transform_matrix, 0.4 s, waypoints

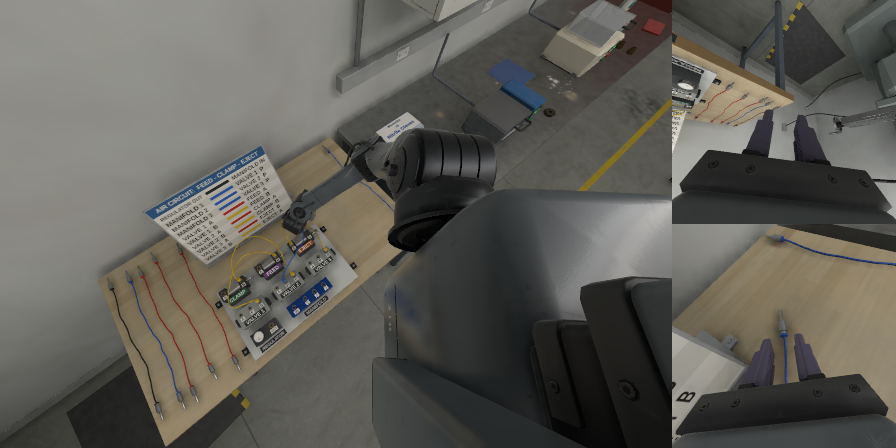R 304 -533 50, -9 -74 -67, -99 12 1, 31. L 301 277 215, 68 -1 -73, 18 97 16, 31. Base. Head -87 67. Camera 163 -58 966, 2 -39 -92, -100 -5 0
right matrix: -0.077 -0.993 -0.092 0.304 -0.666 0.120 -0.736 -0.533 0.742 0.005 -0.670 0.050; gripper: 0.031
left matrix: -0.705 0.185 0.685 0.301 0.244 0.970 -0.010 0.277 -0.666 0.160 -0.729 0.215; gripper: 0.031
base: 0.000 0.000 0.000
head: -1.519 1.173

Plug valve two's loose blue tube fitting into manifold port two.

right matrix: -0.056 -0.996 -0.076 0.300 -0.621 0.094 -0.778 -0.566 0.782 0.004 -0.624 0.023
